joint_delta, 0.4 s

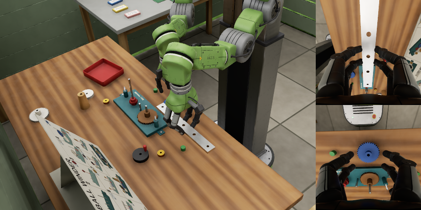R joints -42 -16 45 81 125 142 77, 353 49 919, 0 1 -100, 1 100 1, 67, tips 18 -42 146, 18 42 146, -18 42 146, -18 -43 146. L joints 14 -13 67 64 74 -163 -120, 477 293 1015, 0 0 -100, 100 0 0, 23, tips 19 19 146, 18 -20 146, -18 -20 146, -18 19 146. Torso joints 803. Base. Camera 907 908 1780, -37 -65 -67, -82 57 -10

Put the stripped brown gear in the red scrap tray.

R519514568450440576421479t500512500i500488500m500488500r500512500 L500501501498500499500485t500476489i500536480m500536480r500465481 B500500500
